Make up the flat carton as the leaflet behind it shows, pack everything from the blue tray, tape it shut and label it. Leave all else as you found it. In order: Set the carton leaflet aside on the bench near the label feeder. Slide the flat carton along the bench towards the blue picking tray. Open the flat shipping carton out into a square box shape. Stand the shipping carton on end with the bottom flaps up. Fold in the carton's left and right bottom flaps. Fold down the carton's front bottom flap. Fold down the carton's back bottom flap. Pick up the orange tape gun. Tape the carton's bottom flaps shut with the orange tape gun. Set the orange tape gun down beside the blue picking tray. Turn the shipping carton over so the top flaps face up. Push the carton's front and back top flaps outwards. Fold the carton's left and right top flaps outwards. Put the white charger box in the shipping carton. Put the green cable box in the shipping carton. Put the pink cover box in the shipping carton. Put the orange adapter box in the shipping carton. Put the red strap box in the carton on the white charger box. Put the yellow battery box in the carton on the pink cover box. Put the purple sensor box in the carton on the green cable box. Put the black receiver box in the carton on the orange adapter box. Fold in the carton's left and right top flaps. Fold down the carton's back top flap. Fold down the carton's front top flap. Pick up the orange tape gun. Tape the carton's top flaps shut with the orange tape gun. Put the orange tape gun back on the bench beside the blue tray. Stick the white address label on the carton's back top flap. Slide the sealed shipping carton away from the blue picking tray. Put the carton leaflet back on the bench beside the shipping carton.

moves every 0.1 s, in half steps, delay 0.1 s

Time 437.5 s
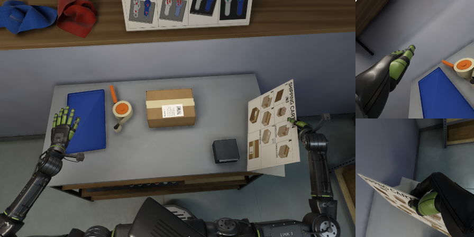C564 R635736367460551576583555507000t516539624i522552626m505551624r487549622l473549610e623715255 L387742354497587550505550414028t556396574i526360601m504347602r483355597l460376584e355718240

R498440498
R498440498
R498438498
R498442498
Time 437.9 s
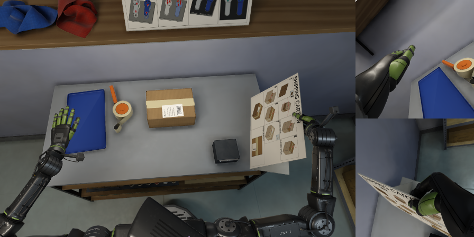C564 R635722367460551576583555507000t516539624i522552626m505551624r487549622l473549610e622720262 L387742354497587550505550414028t556396574i526360601m504347602r483355597l460376584e355718240

R498464498
hold
R497496496
hold
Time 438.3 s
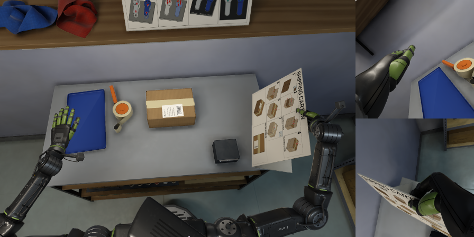C564 R635718367460551576583555507000t516539624i522552626m505551624r487549622l473549610e622722265 L387742354497587550505550414028t556396574i526360601m504347602r483355597l460376584e355718240

hold
Ri497479490r502493497
R482490501500492502500
R454482506500478502500e496502517
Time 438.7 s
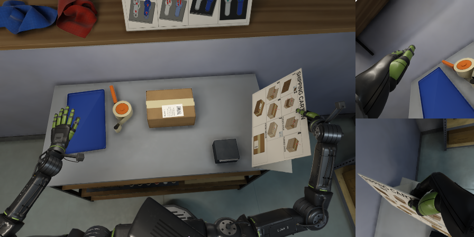C564 R635718367459551576583555508000t516539624i522552626m505551624r487549622l473549610e621722266 L387741354497587550505550414028t556396574i526360601m504347602r483355597l460376584e355718240

R433476510500468502500
R424474509500464502500
R424476509500464502500 L497498496
R424478507502464500500
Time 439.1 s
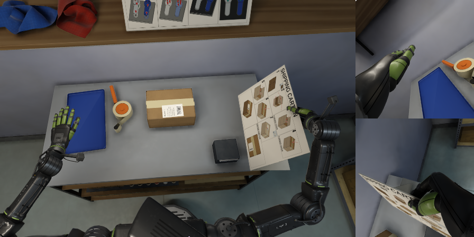C564 R620714369442551564579556527000t516539624i521552626m505551624r488549622l473549610e619723272 L387742354497587550505550414028t556396574i526360601m504347602r483355597l460376584e355718240

R422480507502464500500
R420484505500464502500
R416488504500466502500
R411490501500466502500
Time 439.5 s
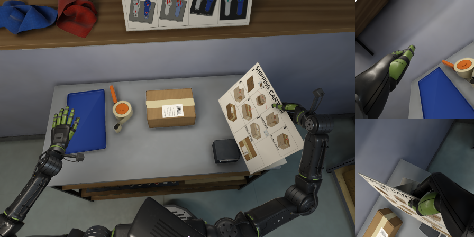C564 R602711371427551546569555547000t516539624i521552626m505551624r488549622l473549610e616725280 L387741354497587550505550414028t556396574i526360601m504347602r483355597l460376584e355718240

R407492499500466502500
R407496499500466502500
R407498499500466500500
R407496499500466500500e477500538
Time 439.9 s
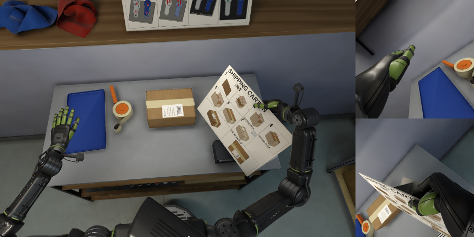C564 R582710370418551527555555563000t516539624i521552626m505551624r488549622l473549610e612726288 L387742354497587550505550414028t556396574i526360601m504347602r483355597l460376584e355718240

R407496499500468502500
R411498497498470502500
R410500495498470500500
R412500494500472502500
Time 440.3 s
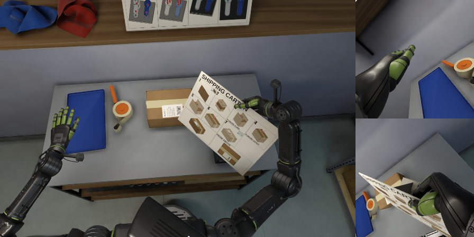C564 R562710369414551506538555574000t516539624i521552626m505551624r488549622l473549610e606727296 L387742354497587550505550414028t556396574i526360601m504347602r483355597l460376584e355718240

R414502494500474502500
R414502494500476500500
R414500494500476500500
R414502494498476502500
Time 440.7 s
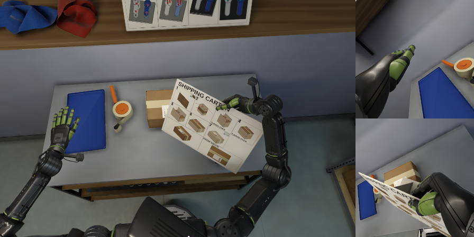C564 R542711368415551489523555581000t516539624i521552626m505551624r488549622l473549610e598728304 L387742354497587550505550414028t556396574i526360601m504347602r483355597l460376584e355718240

R416502494498476502500
R416502494500476500500
R416502492500476500500
R414502492500476502500
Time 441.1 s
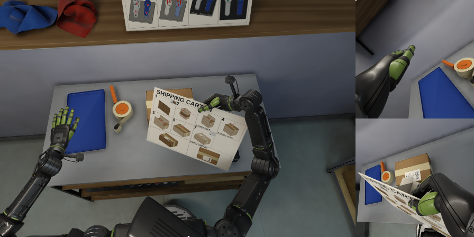C564 R521712366419551472506555583000t516539624i521552626m505551624r488549622l473549610e588729312 L387742354497587550505550414028t556396574i526360601m504347602r483355597l460376584e355718240

R414502494500474502500
R416502494498476500500
R416502492498476500500
R416502492500476502500
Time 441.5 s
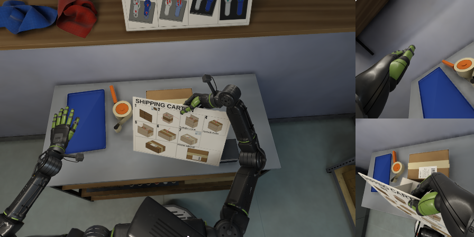C564 R502714365426551456489555583000t516539624i521552626m505551624r488549622l473549610e575728319 L387742354497587550505550414028t556396574i526360601m504347602r483355597l460376584e355719240

R416500492500476502500t503533483i498478489m500495498
R416502492500476500500
R414502492500476500500
R416502494500476500500e432474516
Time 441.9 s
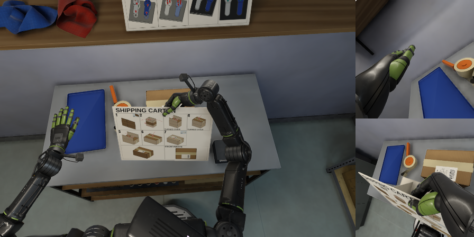C564 R485715363434551445476555580000t516539624i521552626m504551624r488549622l473549610e560725324 L387742354497587550505550414028t556396574i526360601m504347602r483355597l460376584e355719240

R437500495500482500500e451474509
R473498496e480486503
R499496496
hold
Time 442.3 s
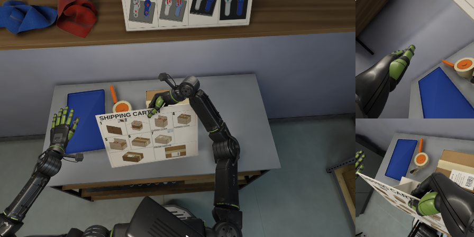C564 R474715362440551438468555577000t516539624i521552626m504551624r487549622l473549610e554722326 L386742354497587550505550414028t556396574i526360601m504347602r483355597l460376584e355719240

hold
R502498498498500500500
R500502498
R501528496498500500500
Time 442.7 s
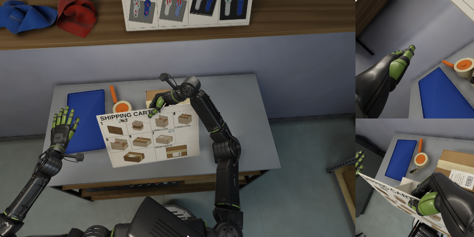C564 R474716362440551438468555577000t516539624i521552626m504551624r488549622l473549610e554722326 L387742354497587550505550414028t556396574i526360601m504347602r483355597l460376584e355719240

R503556495
R506572497496500503500
R506572497
R503572495
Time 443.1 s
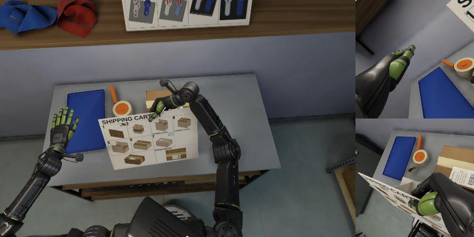C564 R475730362439549438467556576000t516539624i521552626m504551624r488549622l473549610e557733324 L387742354497587550505550414028t556396574i526360601m504347602r483355597l460376584e355719240

R501568496498498500500
R501562496
R501552496498500500500
R504540497
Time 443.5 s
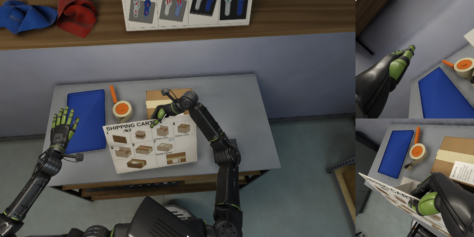C564 R474744362440549437466556575000t516539624i521552626m504551624r488549622l473549610e559741321 L387742354497587550505550414028t556396574i526360601m504347602r483355597l460376584e355719240

R504530497
R504514497
hold
R502498498
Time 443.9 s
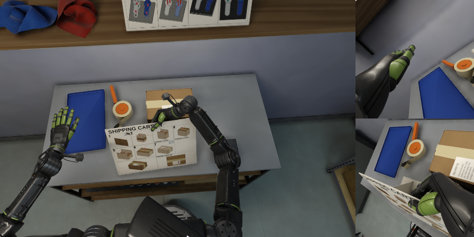C564 R475749362440549437466556575000t516539624i521552626m504551624r488549622l473549610e559744321 L387742354497587550505550414028t556396574i526360601m504347602r483355597l460376584e355719240

hold
Rt502525489i498483493m500496498r501494497
Rt500509497i499494498m500499499r500498499
Rt500499500i499501500m500501500r500501500l500501500
Rt499498499i496506500m500504500r500504500l500504500
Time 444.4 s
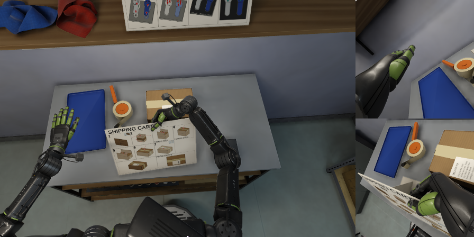C564 R474749362440549437467557575000t517538625i524552626m504551624r487548622l473549610e559744321 L387742354497587550505550414028t556396574i526360601m504347602r483355597l460376584e355719240

Rt499496499i499506500m500506500l499505500
Rt499484500i500517500m500516501r500526501l499520501
Rt499479500i499517499m500519501r500524500l500525500
Rt500484500i500517499
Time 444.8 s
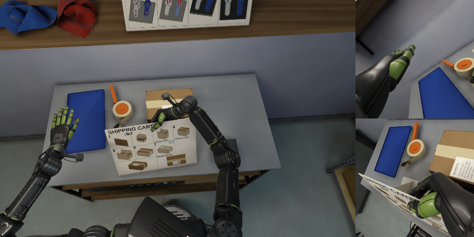C564 R474749362440548437466557575019t515528624i521563626m504562625r487563623l471561610e559744321 L387742354497587550505550414028t556396574i526360601m504347602r483355597l460376584e355719240

Rt500493500m500511500r500508499l501511499
Rl500505499
Rr500502500
hold
